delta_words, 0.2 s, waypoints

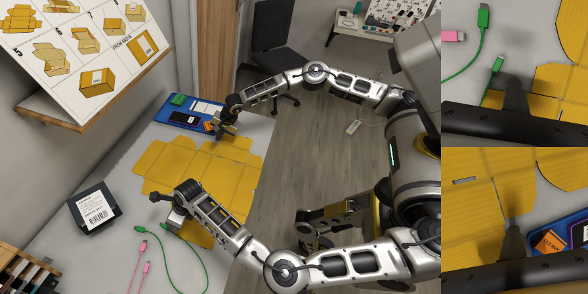R 26 756 712, -24 97 9, -91 -26 33, 0. L -109 756 339, -24 97 9, 34 0 94, 0. Base. Camera 770, 3 75 66, 100 -5 0

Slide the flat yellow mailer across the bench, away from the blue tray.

R right 44 near 17 tipaway 0 L right 45 near 17 ccw 1 B500500500
